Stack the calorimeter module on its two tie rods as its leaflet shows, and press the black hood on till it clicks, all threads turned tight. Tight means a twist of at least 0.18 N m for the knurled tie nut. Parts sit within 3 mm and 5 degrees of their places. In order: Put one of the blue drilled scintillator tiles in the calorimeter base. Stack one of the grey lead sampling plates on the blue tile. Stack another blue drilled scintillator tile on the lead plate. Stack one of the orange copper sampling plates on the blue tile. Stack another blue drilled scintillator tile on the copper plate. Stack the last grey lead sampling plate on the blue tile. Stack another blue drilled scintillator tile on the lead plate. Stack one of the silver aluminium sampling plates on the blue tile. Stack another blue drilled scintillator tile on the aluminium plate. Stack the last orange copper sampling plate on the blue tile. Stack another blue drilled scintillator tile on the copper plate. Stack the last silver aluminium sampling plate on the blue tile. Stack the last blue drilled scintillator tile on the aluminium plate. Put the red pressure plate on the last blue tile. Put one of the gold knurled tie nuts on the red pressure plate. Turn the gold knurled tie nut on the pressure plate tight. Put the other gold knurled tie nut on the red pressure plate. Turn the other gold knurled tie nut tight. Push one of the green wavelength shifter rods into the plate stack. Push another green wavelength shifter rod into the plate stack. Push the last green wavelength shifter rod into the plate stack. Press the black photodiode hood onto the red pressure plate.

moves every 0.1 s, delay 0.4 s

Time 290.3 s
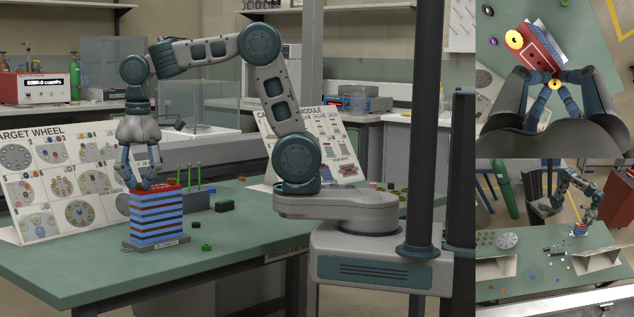C510 R442588649500600500434500425025t500479656i523500657m500522657r478500657e512508641

R500500501500488500500
hold
Ri501500500m500501500
Rt500498501m500501500r499500500
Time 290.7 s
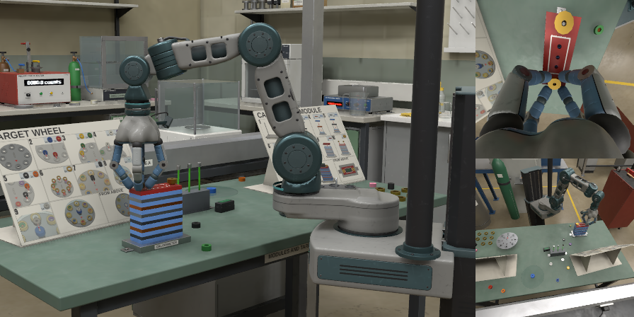C510 R442588649500600500515500401025t500479656i523500657m500522657r478500657e512508643

R500500500500501500500t500502502i497500501m500497501r504500501
R500500500500502500500t500502501r504500500
R500500500500505500500t500504500i496500500m500496500r505500500
R500500500500509500500t500506500i500500499m500495500r505500500
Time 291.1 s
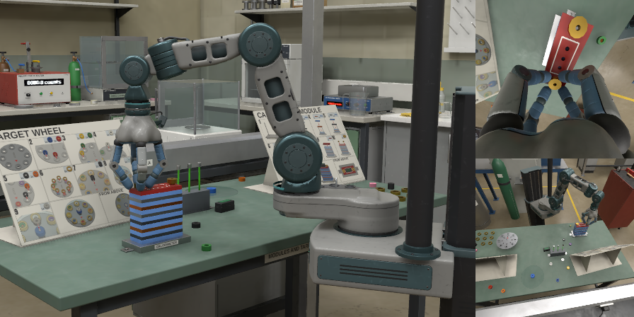C510 R442588649500600500526500403026t500478656i523500657m500523657r477500657e512508644

R500500500500522500500t500501499i498500499m500498499r501500499
R500500500500540500500t500506497i489500495m500490495r510500495
R500500500500552500500t500511494i480500491m500481490r518500490
R500500500500556500500t500515492i476500487m500476486r523500486
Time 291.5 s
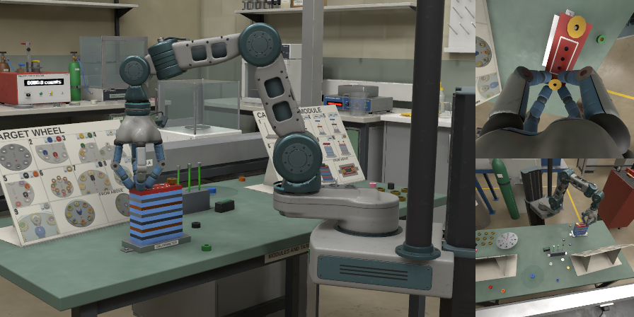C510 R442588649500600500522500403023t500479658i521500658m500521658r479500658e512508644

R500499500500556500500m500477487
R500499500500556500500r522500487
R500499500500556500500
R500499500500557500500
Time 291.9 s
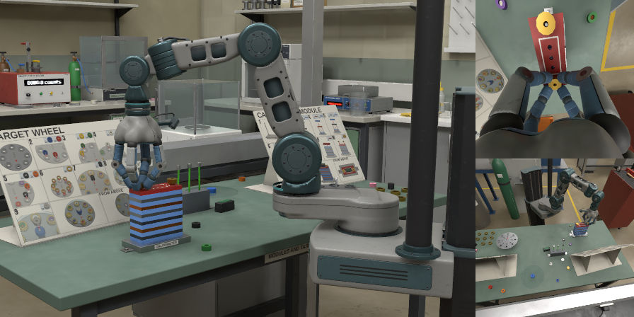C510 R442588649500600500471500404019t500481657i519500657m500519657r482500657e512508642

R500499500500557500500
R500499500500556500500
R500499500500556500500
R500499500500556500500
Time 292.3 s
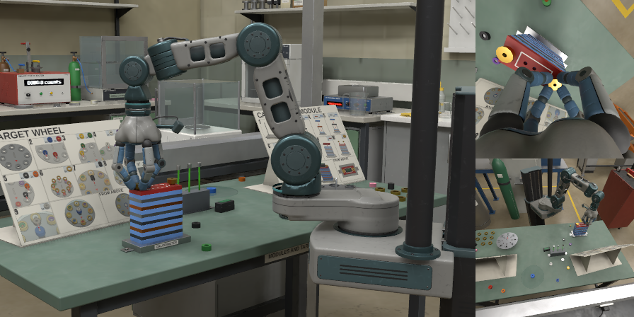C510 R442589650500600500410500456018t500482657i519500657m500519657r482500657e511508639

R500499500500557500500
R499499500500557500500
R499499500500556500500
R500499500500556500500
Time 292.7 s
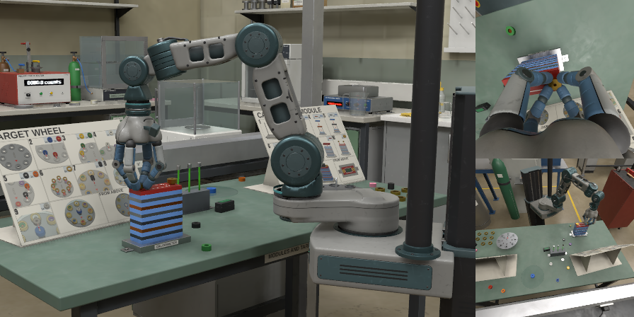C510 R442589649500600500407500537018t500482657i519500657m500519657r482500657e511508635

R500499500500556500500
R500499500500556500500
R500499500500557500500
R500499500500557500500
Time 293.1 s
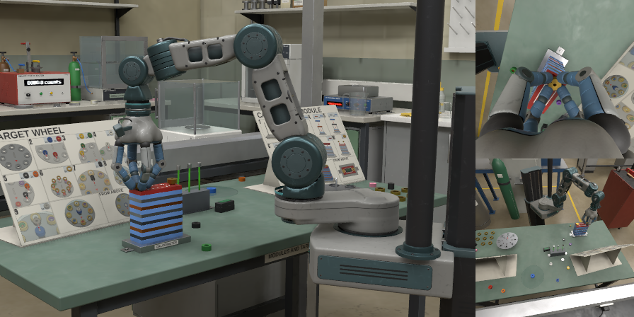C510 R442589649500600500465500594018t500482657i519500657m500518657r482500657e510509633

R500499500500556500500
R500499500500556500500
R500499500500557500500
R500499500500557500500
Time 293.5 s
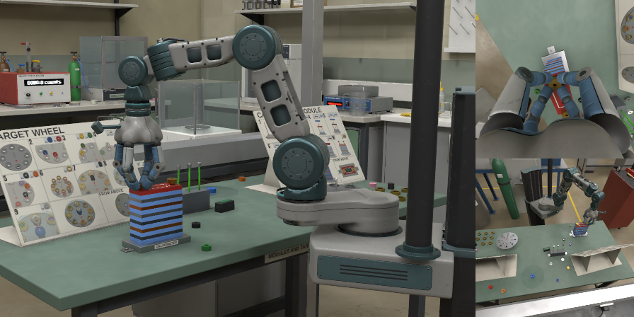C510 R442589649500600500546500589018t500482657i519500657m500519657r482500657e510510630

R500499500500544500500
R500499500500522500500
hold
hold
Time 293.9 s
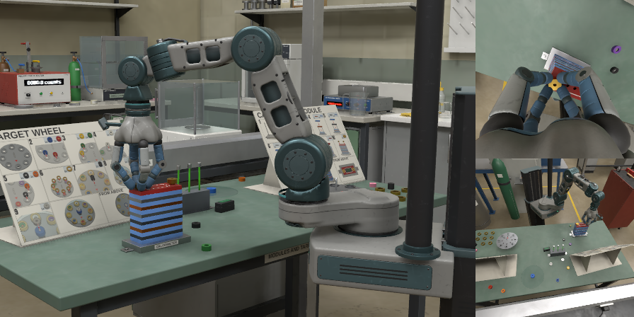C510 R442589649500600500597500525018t500482657i519500657m500519657r482500657e510510628

hold
hold
hold
R500498500
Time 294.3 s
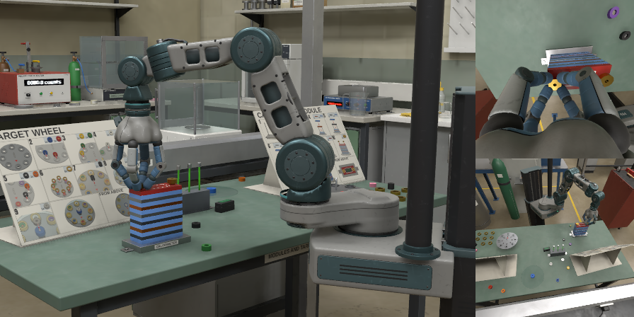C510 R442589649500600500599500485018t500482657i519500657m500519657r482500657e509511628

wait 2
R500498500500498500500t500507496i489500494m500488494r512500494
R500498500500495500500t500499500i499500500m500499500r500500499
R500497500500486500500t500498500i502500500m500502500r498500500e501501497
R500497500500475501500t500496500i504500500m500504500r496500500
R500498500500462500500
R501500501500452500500
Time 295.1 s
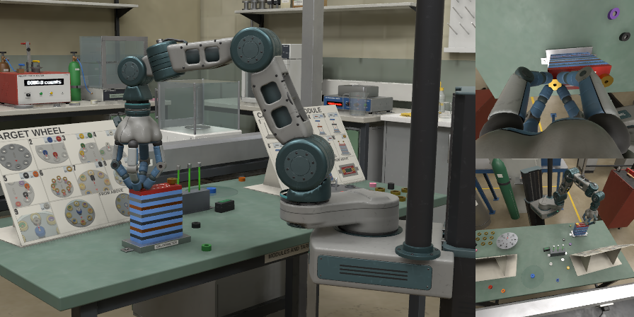C510 R442589649500600500599500488019t500481657i519500657m500519657r482500657e509511628

R500500500500448500500
R500499500500448500500t500499500m500501500r499500500
R500499500500448500500i501500500r498500500
R500500501500448500500t500499501m500501500
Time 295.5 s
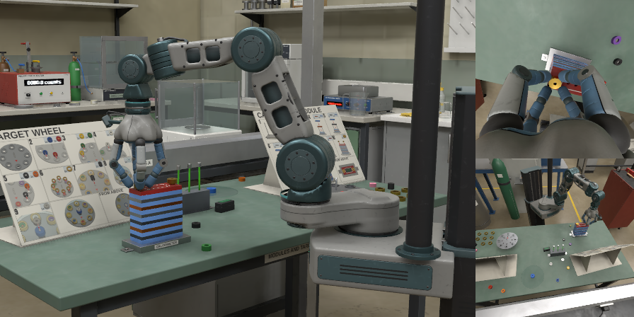C510 R442588649500600500595500531027t500477657i523500657m500523657r478500657e509511627

R501500500500448500500t500499501m500501500
R501500500500448500500
R500500500500448500500
R500500501500448500500i501500501
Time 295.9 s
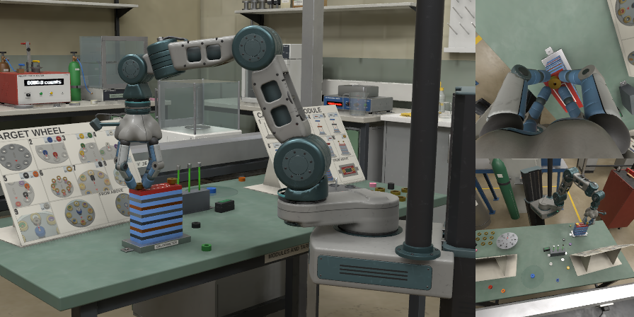C510 R442587649500600500547500588029t500476657i524500657m500524657r476500657e510510629

R500500500500448499500
R500500500500448499500r500500501
R500500500500448500500
R500500500499448500500
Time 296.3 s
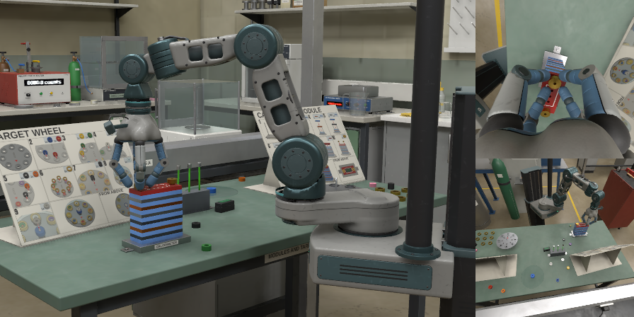C510 R442587649500600500472500596030t500475658i524500657m500525657r475500657e511509632

R500500500500448500500
R500500501500448500500
R500499500500448500500e500500504
R500500500500448500500
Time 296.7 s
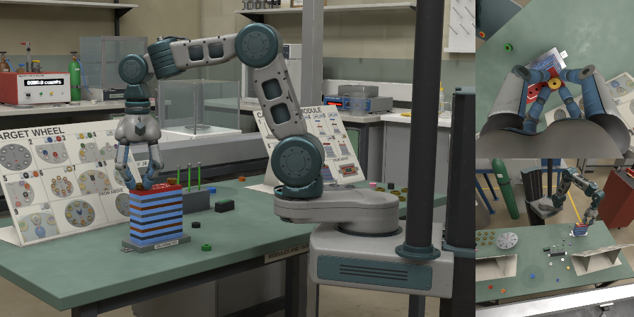C510 R442588649500600500413500549030t500475658i525500658m500525657r475500658e511509634

R500500499500448500500
R500500500500448500500
R500500501500448500500
R500501500500448500500
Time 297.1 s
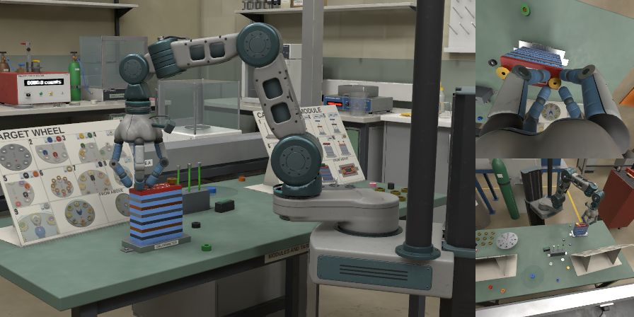C510 R442587649500600500403500474030t500475658i525500658m500525657r475500658e512508637

R500501500500448500500
R500501500500448500500
R500501500500448500500
R500501500500451500500
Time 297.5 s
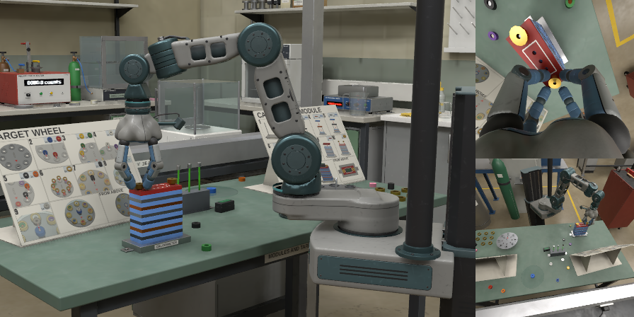C510 R442588649500600500448500414030t500475658i525500658m500525657r475500658e512508640

R500500500500469500500
hold
hold
R501500500500500500500
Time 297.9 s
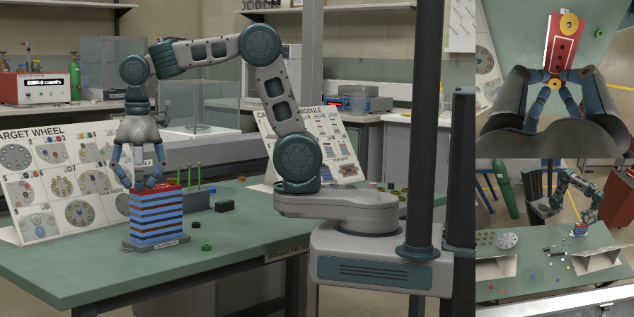C510 R442588649500600500522500403030t500475658i525500658m500525657r475500658e512508644

hold
hold
R500500500500501500500t500505500i494500500m500495500r506500500
R500500500500503500500
R500500500500508500500t500505500i494500500m500495500r506500500
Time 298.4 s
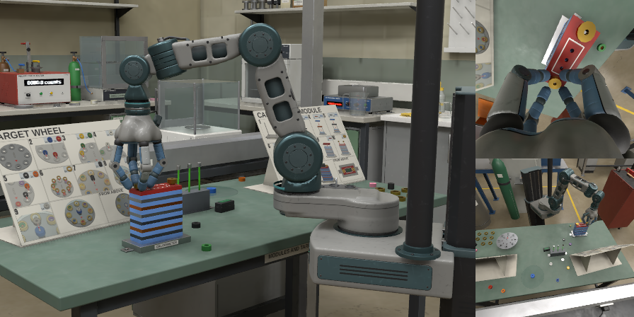C510 R442588649500600500540500408030t500475658i525500658m500525657r475500658e512508645

R500500500500514500500t500501500i494500500m500495500r501500500
R500500500500529500500t500504498i493500497m500495498r507500497
R500500500500543500500t500510495i484500492m500486493r516500492
R500500500500550500500t500515492i478500487m500479488r524500487
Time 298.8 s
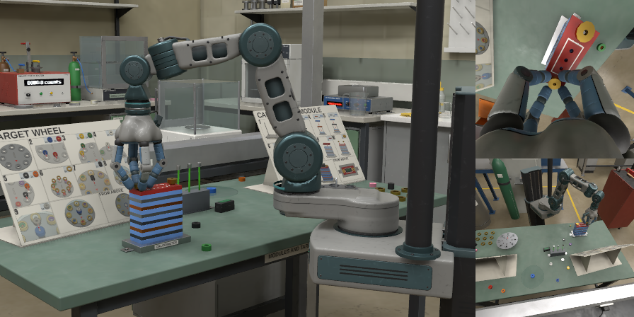C510 R442588649500600500538500408024t500479658i522500658m500522657r479500658e512508645

R500500500500552500500t500516491i475500485m500477486r526500485
R500500500500552500500
R500499500500552500500t500515492i477500486m500478487e498500488
R500499500500552500500
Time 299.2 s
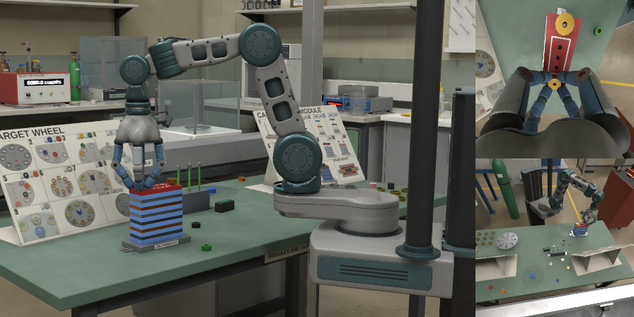C510 R442588649500600500499500400021t500480658i520500658m500520658r480500658e512508643

R500499500500552500500
R500499500500551500500
R500499500500551499500
R500499500500552499500
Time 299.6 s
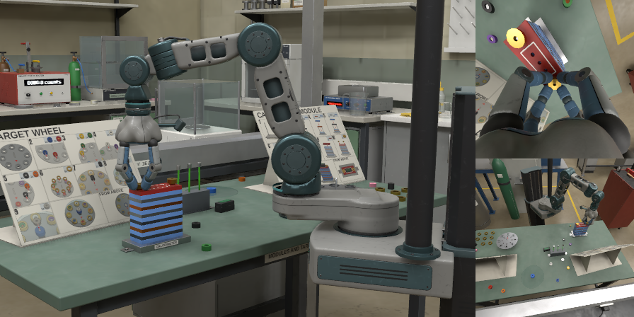C510 R442588649500600500430500428019t500481657i519500658m500519657r481500658e512508640

R500499500500552500500
R500499500500552500500
R500499500500552500500
R500499500500552500500
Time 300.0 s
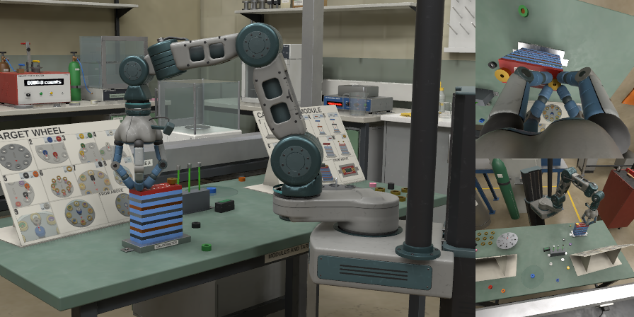C510 R442588649500600500400500496019t500481657i519500657m500519657r481500658e511508636

R500499500500552500500
R500499500500552500500
R500499500500552500500
R500499500500552500500
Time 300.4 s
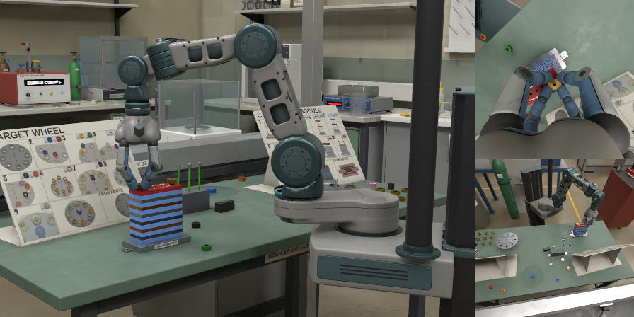C510 R442588649500600500425501566019t500481657i519500657m500519657r481500658e510509634

R500499500500552500500
R500499500501552500500
R500499500501549500500
R500499500500532501500
